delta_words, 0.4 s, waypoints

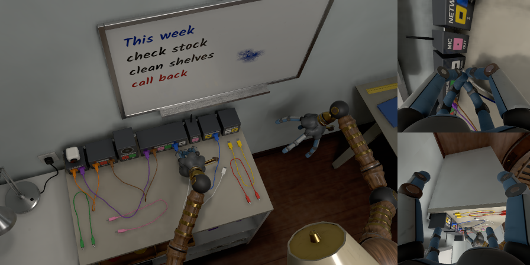R 532 1661 870, -50 86 -6, -52 -36 -77, 195, tips 0 -110 179, 109 0 179, 0 109 179, -109 0 179. L 11 1695 793, -22 60 77, 87 47 -12, 10, tips 0 19 176, 4 4 168, 0 -10 172, -16 -8 175. Base. Camera 1755, 4 88 47, 100 -4 0

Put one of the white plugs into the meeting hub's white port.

R right 0 tipaway 0t500500500m500500500r500500500 L left 3 down 1 tipaway 0 close 10t500490494i499496499m500507496r515508491 B500499500
